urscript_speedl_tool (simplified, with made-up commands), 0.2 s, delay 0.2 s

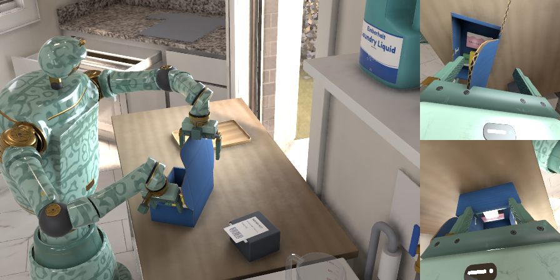R -171 978 1300, 12 90 41, -96 0 28, 80. L -61 865 1440, -2 100 1, 96 2 -27, 110. Base. Camera 1057, -2 49 87, 100 3 0

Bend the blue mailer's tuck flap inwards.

right: speedl(in_tool([0.000, 0.000, 0.000, 0.00, 0.00, 0.00]), a=5)
right: rq_move(69)
left: speedl(in_tool([0.000, 0.036, 0.079, -0.67, -0.02, 0.00]), a=5)
left: rq_move(0)
set_base([0.000, 0.000, 0.00])
